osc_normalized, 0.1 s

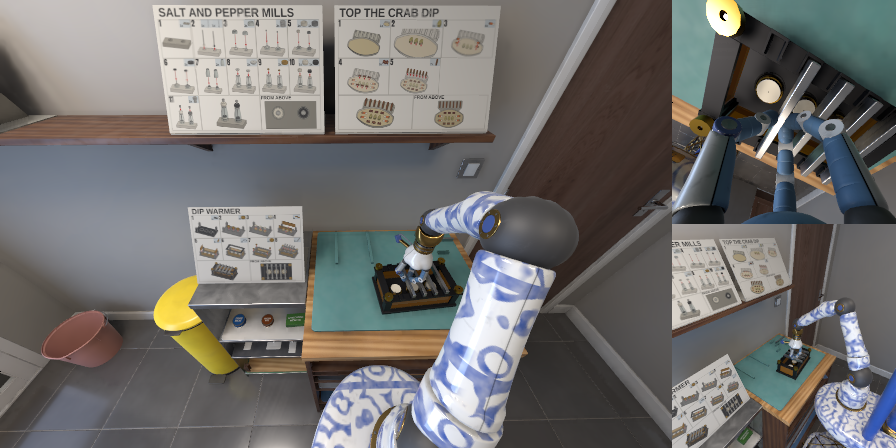R 487 -111 109, 0 6 -100, 7 -100 -6, 4, tips 0 -16 146, 7 5 144, -3 5 145. Base. Camera 24 150 755, 76 -1 -65, -2 -100 0

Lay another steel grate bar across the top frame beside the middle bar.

[0.000, 0.000, 0.000, 0.000, 0.000, 0.000, 1.00, 0.000, -0.060, 0.035, 0.062, 0.040, 0.049, -0.062, 0.048, 0.059, 0.000, 0.000, 0.000]
